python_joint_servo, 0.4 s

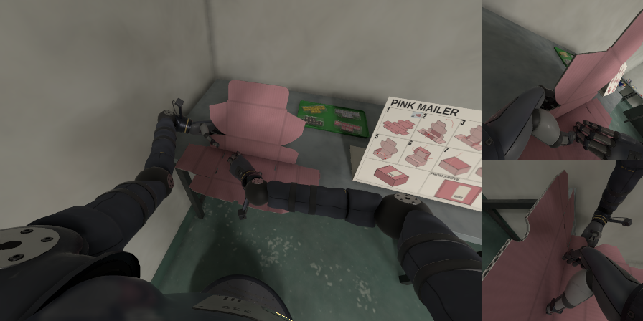R joints 61 8 -101 93 -4 -57 25, 537 121 15, 76 -16 -63, 24 97 5, 93, tips 14 -7 124, 22 101 125, 4 100 125, -12 101 122, -28 99 105. L joints 44 15 23 42 62 -100 -8, 602 240 71, -39 -86 -32, -92 35 18, 56, tips 15 -11 125, 21 -83 125, 4 -82 125, -13 -82 121, -28 -85 109. Torso joints 659. Base. Head 16 51. Camera 120 21 585, 61 18 -77, 28 -96 0
right.servo_j([1.073, 0.145, -1.759, 1.616, -0.065, -0.996, 0.438])
right.gripper.move(0.093)
right.move_thumb(0.014, -0.007, 0.124)
right.move_index(0.022, 0.101, 0.125)
right.move_middle(0.004, 0.100, 0.125)
right.move_ring(-0.012, 0.101, 0.122)
right.move_little(-0.028, 0.099, 0.105)
left.servo_j([0.775, 0.257, 0.395, 0.740, 1.087, -1.744, -0.147])
left.gripper.move(0.056)
left.move_thumb(0.015, -0.011, 0.125)
left.move_index(0.021, -0.083, 0.125)
left.move_middle(0.004, -0.082, 0.125)
left.move_ring(-0.013, -0.082, 0.121)
left.move_little(-0.028, -0.085, 0.109)
torso.move(0.659)
base.move(0.000, 0.000, 0.000)
head.move(0.287, 0.889)

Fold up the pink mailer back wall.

right.servo_j([1.056, 0.144, -1.764, 1.596, -0.071, -0.984, 0.453])
right.gripper.move(0.078)
right.move_thumb(0.034, 0.002, 0.125)
right.move_index(0.025, 0.093, 0.127)
right.move_little(-0.028, 0.101, 0.105)
left.servo_j([0.797, 0.264, 0.388, 0.694, 1.075, -1.727, -0.152])
left.move_index(0.021, -0.081, 0.125)
left.move_ring(-0.013, -0.083, 0.121)
head.move(0.286, 0.889)
